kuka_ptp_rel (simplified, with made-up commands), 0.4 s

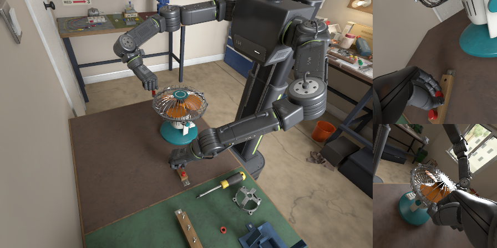R joints 83 20 -93 50 133 -80 -92, 574 -67 171, -5 11 -99, -40 91 12, 0, tips 29 55 85, 17 35 54, 5 33 54, -8 31 50, -18 32 46. L joints 75 42 -106 67 112 -28 -35, 610 230 29, 0 0 -100, -71 70 0, 9, tips 13 -27 106, 20 -50 106, 6 -47 106, -9 -34 55, -18 -33 50. Torso joints 738. Base. Camera 848 593 651, -42 -60 -68, -85 53 6

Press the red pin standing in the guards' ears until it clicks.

R: PTP_REL {A1 -0.60, A2 -0.05, A3 0.18, A4 -0.09, A5 -0.36, A6 0.30, A7 -0.31}
R: SET_middle({middle_x 0.0, middle_y 1.0, middle_z 0.1})
L: PTP_REL {A1 5.24, A2 2.68, A3 -1.25, A4 5.30, A5 -2.99, A6 -2.39, A7 5.53}
L: GRIP(0.0)
L: SET_thumb({thumb_x 1.6, thumb_y -9.5, thumb_z -2.9})
L: SET_index({index_x -1.1, index_y 6.6, index_z -1.0})
L: SET_middle({middle_x -0.7, middle_y -0.6, middle_z -2.2})
L: SET_ring({ring_x 0.0, ring_y 0.0, ring_z -3.4})
L: SET_little({little_x 0.8, little_y 0.0, little_z -2.1})
